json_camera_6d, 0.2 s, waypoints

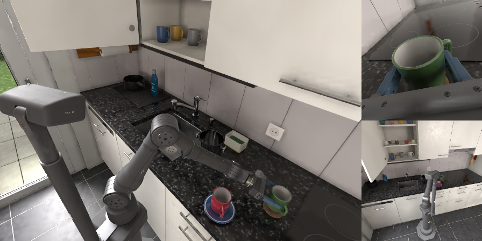R 432 339 789, 84 47 -26, -49 47 -73, 79. Camera 788, 5 -83 -56
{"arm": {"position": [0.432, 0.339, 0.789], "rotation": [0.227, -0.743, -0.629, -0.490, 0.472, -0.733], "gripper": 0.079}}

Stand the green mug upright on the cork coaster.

{"arm": {"position": [0.431, 0.347, 0.794], "rotation": [0.228, -0.743, -0.630, -0.490, 0.472, -0.733], "gripper": 0.069}}
